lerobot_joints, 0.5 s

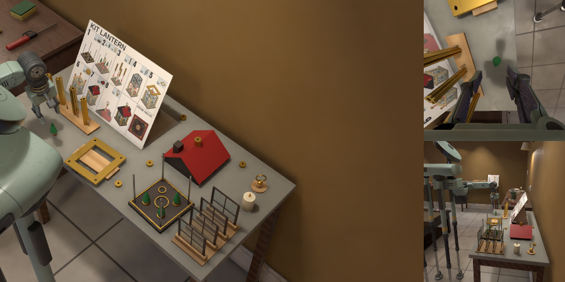R joints -104 98 79 124 81 88 88, 549 265 109, 12 3 -99, -94 32 -11, 49. Torso joints 621. Base. Camera -303 -812 1504, 59 30 -75, 54 -84 8
{"j1.pos": -104.4, "j2.pos": 98.1, "j3.pos": 79.0, "j4.pos": 123.7, "j5.pos": 81.0, "j6.pos": 88.4, "j7.pos": 88.2, "grip.pos": 41, "t1.pos": 620.7, "forward.pos": 0.0, "left.pos": 0.0, "turn_left.pos": 0.0}

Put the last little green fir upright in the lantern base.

{"j1.pos": -100.8, "j2.pos": 102.6, "j3.pos": 82.5, "j4.pos": 129.7, "j5.pos": 89.6, "j6.pos": 88.9, "j7.pos": 83.9, "grip.pos": 41, "t1.pos": 620.6, "forward.pos": 0.0, "left.pos": 0.0, "turn_left.pos": 0.0}
